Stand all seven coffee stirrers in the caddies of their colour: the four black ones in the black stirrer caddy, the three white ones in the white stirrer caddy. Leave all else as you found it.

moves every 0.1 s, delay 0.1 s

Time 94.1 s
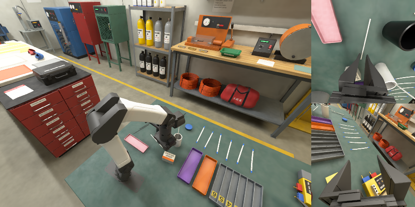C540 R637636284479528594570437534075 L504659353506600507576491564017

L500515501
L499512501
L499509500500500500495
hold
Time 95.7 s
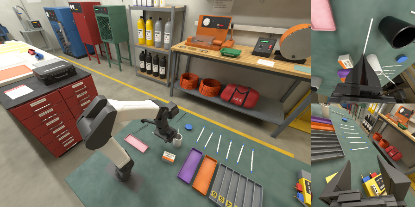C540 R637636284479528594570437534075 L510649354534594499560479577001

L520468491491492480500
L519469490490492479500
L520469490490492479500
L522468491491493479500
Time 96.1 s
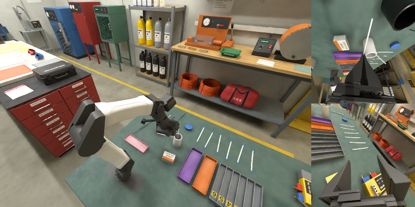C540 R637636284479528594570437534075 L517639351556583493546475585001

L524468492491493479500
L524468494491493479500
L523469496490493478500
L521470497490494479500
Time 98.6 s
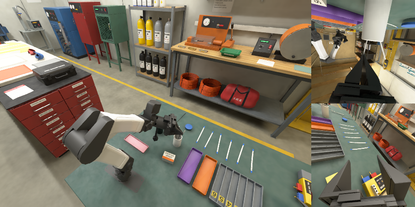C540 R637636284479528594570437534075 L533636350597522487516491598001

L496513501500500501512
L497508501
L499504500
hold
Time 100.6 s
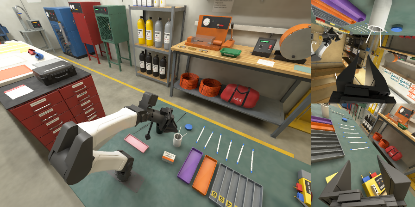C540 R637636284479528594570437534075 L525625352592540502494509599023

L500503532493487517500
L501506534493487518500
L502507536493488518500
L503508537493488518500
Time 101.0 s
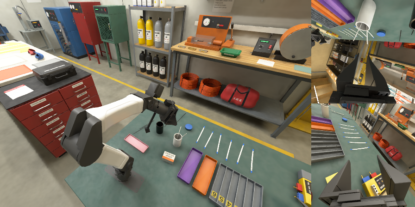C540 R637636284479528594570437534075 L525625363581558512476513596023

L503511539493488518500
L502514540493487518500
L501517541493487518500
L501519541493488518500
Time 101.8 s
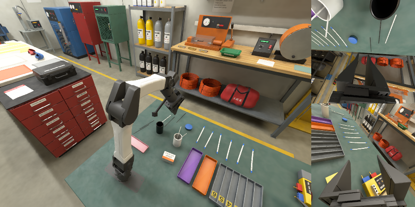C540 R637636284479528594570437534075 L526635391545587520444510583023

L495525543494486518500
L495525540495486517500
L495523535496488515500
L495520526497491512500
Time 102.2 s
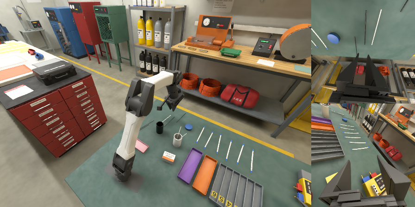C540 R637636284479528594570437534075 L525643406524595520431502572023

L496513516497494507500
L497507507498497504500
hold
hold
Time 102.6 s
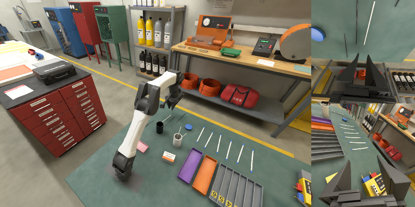C540 R637636284479528594570437534075 L524647411515597519426498568023

L499512502
L500522502
L500533503
L499537501
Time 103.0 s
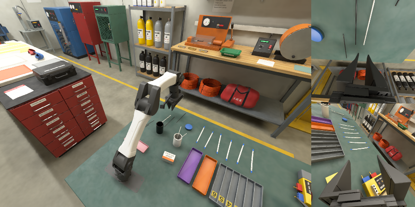C540 R637636284479528594570437534075 L525651411515597520426498568023

L499533502499499501500
L499527502
L500521502
L499517500
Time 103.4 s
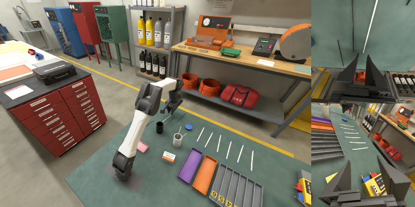C540 R637636284479528594570437534075 L525661412515597519426498568023

L498515501
L499514500500500501489
L499511500
L497511501499499501485
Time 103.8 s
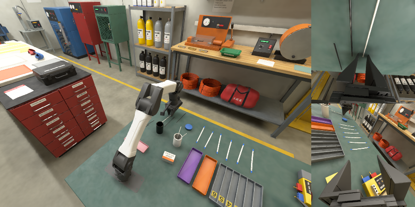C540 R637636284479528594570437534075 L525664412515597519426498568012

hold
hold
hold
L503496498501502497500
L508482496502504492500
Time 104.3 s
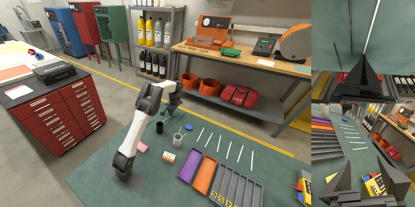C540 R637636284479528594570437534075 L525663412516597520427498568001

L512469491504506486500
L518460485506509482500
L520456482508510480500
L522458479509511479500
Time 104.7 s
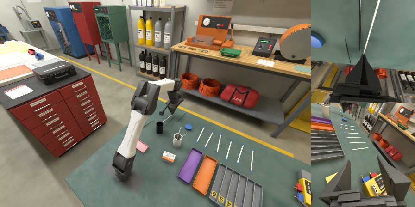C540 R637636284479528594570437534075 L530653407534591522433507574001

L524463475508511479500
L524467472507512480500
L523470471507512480500
L523471470507512480500
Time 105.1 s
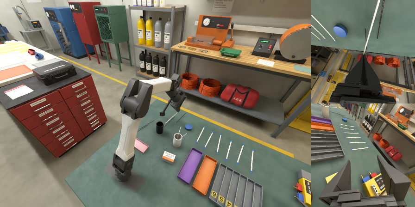C540 R637636284479528594570437534075 L538641399558578523447515583001

L522471469507512480500
L521470467507512480500
L518470465506511479500
L515471463506512479500
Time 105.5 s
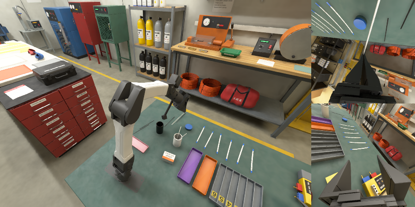C540 R637636284479528594570437534075 L546631388578560519463519591001

L512472464506512480500
L511472464507512480500
L508473464506512480500
L505473463506512480500
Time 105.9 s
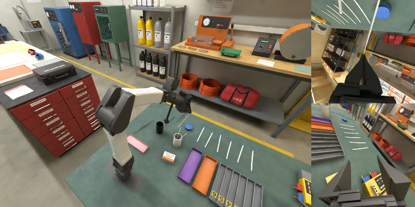C540 R637636284479528594570437534075 L550622376592538511480519596001

L499475464506513480500
L493476463507513480500
L486480461507514481500
L479484461508514482500
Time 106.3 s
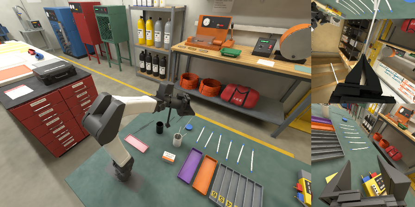C540 R637636284479528594570437534075 L548613364599515499499514599001

L474490467508512485500
L475495474507509489500
L482498484504506493500
L491500492502503497500
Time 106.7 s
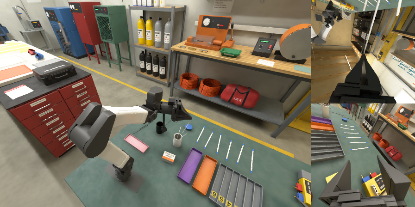C540 R637636284479528594570437534075 L540611354599501488512505599001

L496500497
hold
L498502498
L497510499
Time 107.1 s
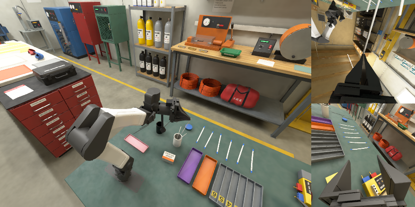C540 R637636284479528594570437534075 L540611354599501487513504599001

L494518500
L493526500
L492533500
L491536500
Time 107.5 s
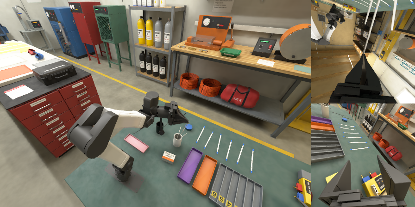C540 R637636284479528594570437534075 L537619354599501487513504599001

L491536500
L492532500
L494527500
L495520500
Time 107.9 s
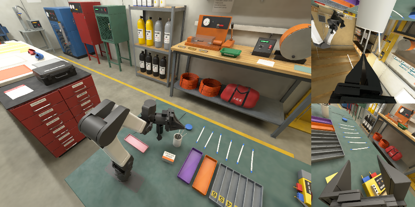C540 R637636284479528594570437534075 L535630354599501487513504599001

L496514500500500500512
hold
hold
L499503499
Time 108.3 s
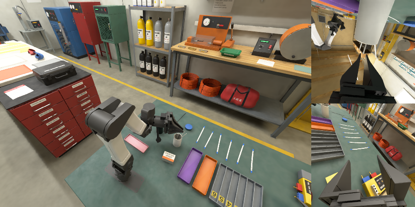C540 R637636284479528594570437534075 L534633354599500487513504599013

hold
hold
hold
hold
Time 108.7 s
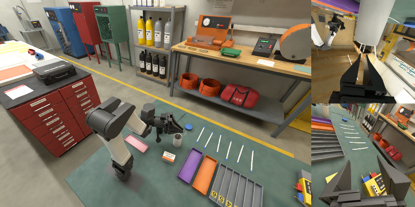C540 R637636284479528594570437534075 L534633354599500487513504599013

L500493501499499500500
L500486502498498501500
L500478505497495503500
L500475507496492504500
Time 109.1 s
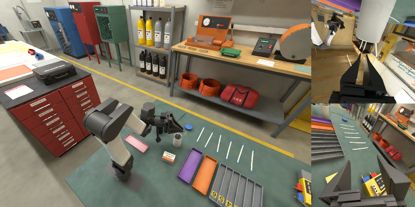C540 R637636284479528594570437534075 L534630354599502489511507599013

L499478510494489507500
L498484512493488509510
L498490516493487512500
L498495519493486513500
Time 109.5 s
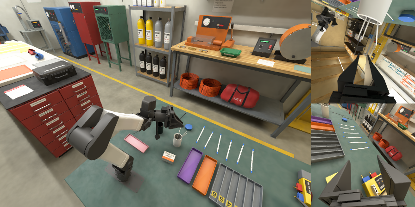C540 R637636284479528594570437534075 L534624358599512502496515599023

L497499522493486515500
L496502523493486516500
L495504523494486517500
L494508522494487518500
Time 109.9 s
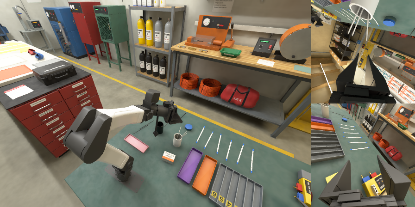C540 R637636284479528594570437534075 L532625366594530517476521595023

L493512522493487519500
L492514522493488519500
L491514522493488519500
L490515521493488519500
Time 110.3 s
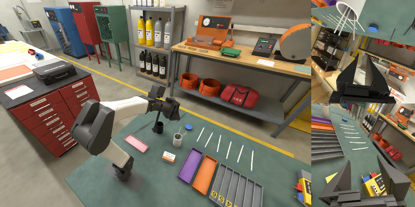C540 R637636284479528594570437534075 L530629374581552527458521588023

L489516520493488519500
L488517519493489519500
L487518519492489519500
L487519518492488519500
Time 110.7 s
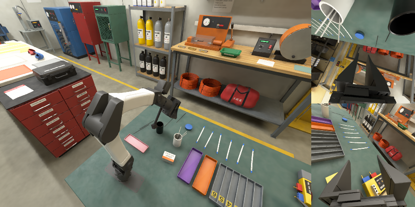C540 R637636284479528594570437534075 L526635381564570532442517579023

L488520517492488520500
L487520517493488520500
L486520517493489519500
L485520516493489519500
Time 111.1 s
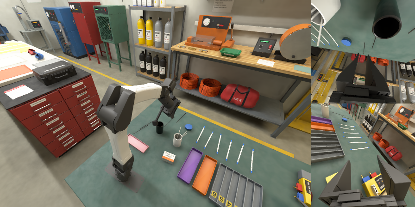C540 R637636284479528594570437534075 L521642387541585533428508569023

L488518513494491516500
L490515511496492513500
L494509506497495508500
hold
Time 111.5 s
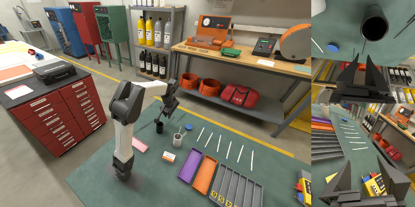C540 R637636284479528594570437534075 L517647391523592531421499561023

hold
hold
L500511501
L500522500
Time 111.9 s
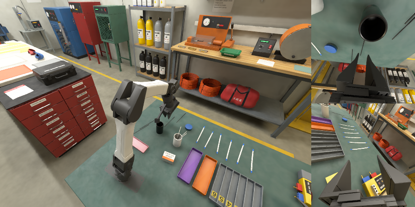C540 R637636284479528594570437534075 L517648391523593530421499561023

L501532499
L499536499499499501500
L499533500
L499527500
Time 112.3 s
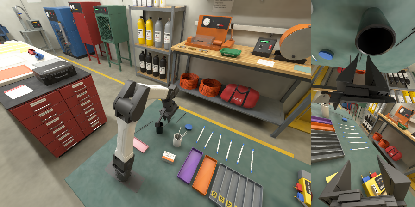C540 R637636284479528594570437534075 L517658391522593530421499561023

L500520499
L500515499
L499512499
L499510499
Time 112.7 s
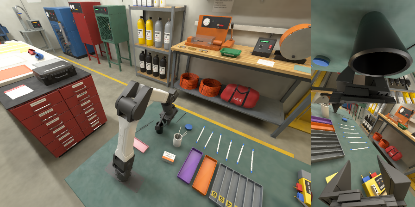C540 R637636284479528594570437534075 L518663391522593530421499561023

hold
L499509499500500501489
hold
hold
hold
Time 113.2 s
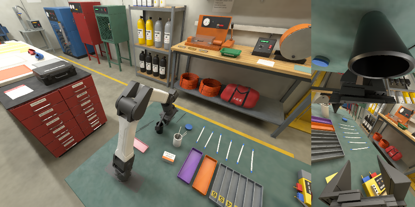C540 R637636284479528594570437534075 L518663391522592531421499561013

L499509499499500501487
hold
hold
hold
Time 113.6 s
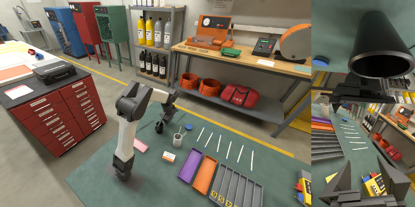C540 R637636284479528594570437534075 L518663391523592531421499561001

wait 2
L501498500497496499500
L504487500494493497500
L507479497490489495500
L506476496488485493500
L503476493486483493500
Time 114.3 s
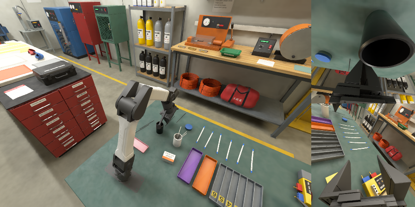C540 R637636284479528594570437534075 L519658391524593526416507554001

L501477491485483493500
L500478490485483493500
L500479490485483493500
L499480489484483494500
